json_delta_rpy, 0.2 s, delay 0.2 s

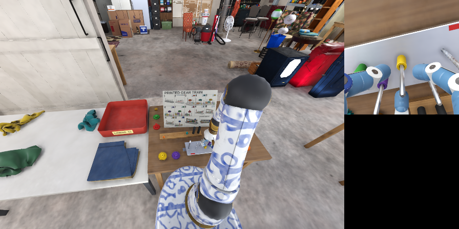R 373 -137 81, 1 1 -100, 68 73 2, 31, tips 0 -23 146, 20 12 147, -21 12 146. Base. Camera 19 142 779, 68 -8 -73, -11 -99 0

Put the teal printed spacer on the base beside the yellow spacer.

{"arm": {"position": {"x": 25.7, "y": 20.4, "z": 15.6}, "rotation": {"roll": -0.1, "pitch": 0.0, "yaw": -5.5}}}
